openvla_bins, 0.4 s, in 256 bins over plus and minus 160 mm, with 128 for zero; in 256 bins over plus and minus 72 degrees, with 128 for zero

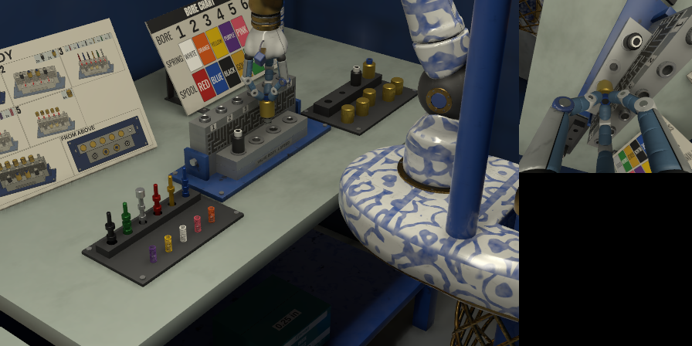R 15 -169 1789, 1 86 52, -79 -31 53, 11, tips 0 -14 146, 12 7 147, -11 6 147. Base. Camera 938, -1 -86 -52

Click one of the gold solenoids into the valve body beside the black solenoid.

115 147 117 128 128 128 1 128 128 128 128 128 128 128 128 128 128 128 128
